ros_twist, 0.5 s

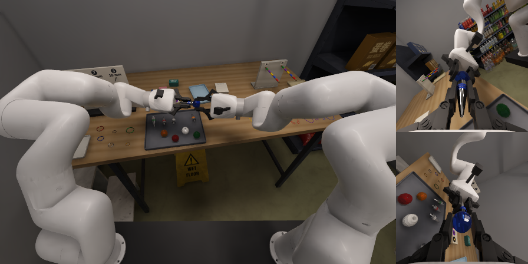R 547 -14 178, 18 98 -4, 46 -5 89, 33. L 559 52 177, -17 -98 4, -83 13 -54, 18. Camera -24 0 644, 66 0 -75, -1 -100 0

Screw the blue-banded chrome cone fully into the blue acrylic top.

right_twist: {linear: {x: 0.000, y: 0.000, z: 0.000}, angular: {x: 0.00, y: 0.00, z: 0.00}}
right_gripper: {position: 0.000}
left_twist: {linear: {x: 0.000, y: 0.000, z: 0.000}, angular: {x: 0.01, y: 0.00, z: 0.00}}
left_gripper: {position: 0.031}
